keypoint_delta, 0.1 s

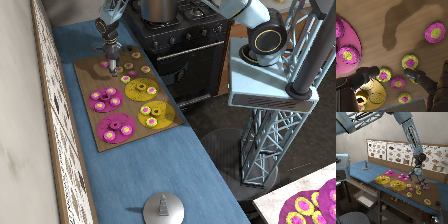R -286 884 1097, 0 100 2, 0 -2 100, 55, tips 0 -40 164, 30 123 158, 0 38 166, -30 123 158. Base. Camera 947, -1 75 66, 100 1 0

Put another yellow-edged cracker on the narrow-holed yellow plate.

R499504543501500505494500495t500500500i500502498m500499500r500502498 B500500500
